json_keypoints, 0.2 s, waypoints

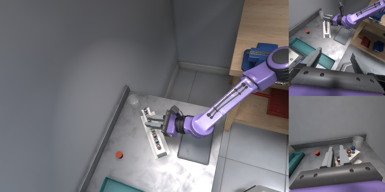R 684 -205 122, 97 6 -23, 6 -100 0, 20. L 435 71 261, 30 -68 -67, -92 -38 -2, 94. Camera 440 69 884, 34 -42 -84, -92 -34 -20
{"right": {"points": [567.5, -211.9, 149.2, 682.8, -184.7, 121.8, 685.3, -224.6, 121.8]}, "left": {"points": [399.6, 152.6, 342.0, 382.5, 49.6, 259.8, 487.8, 93.1, 262.5]}}

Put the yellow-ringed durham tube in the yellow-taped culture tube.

{"right": {"points": [564.0, -214.7, 159.8, 678.6, -187.0, 130.1, 680.9, -226.9, 128.7]}, "left": {"points": [399.4, 152.6, 342.1, 382.4, 49.6, 259.9, 487.7, 93.2, 262.6]}}
